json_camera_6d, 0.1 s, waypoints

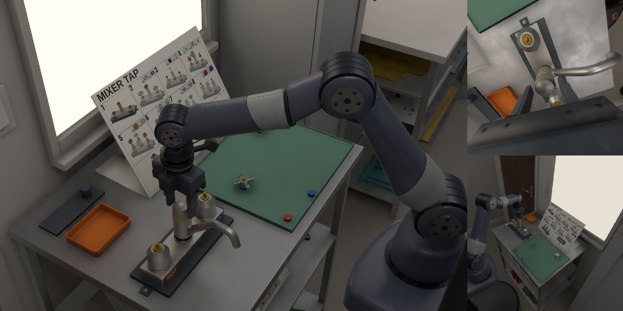R -116 111 1284, 0 76 65, 79 40 -46, 52. Base. Camera 1917, 1 -76 -65
{"arm": {"position": [-0.116, 0.111, 1.284], "rotation": [0.615, -0.515, 0.597, 0.788, 0.405, -0.463], "gripper": 0.052}, "base": [0.000, 0.000, 0.000]}

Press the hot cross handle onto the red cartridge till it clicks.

{"arm": {"position": [-0.099, 0.062, 1.293], "rotation": [0.487, -0.572, 0.660, 0.873, 0.321, -0.366], "gripper": 0.048}, "base": [0.001, 0.000, 0.000]}
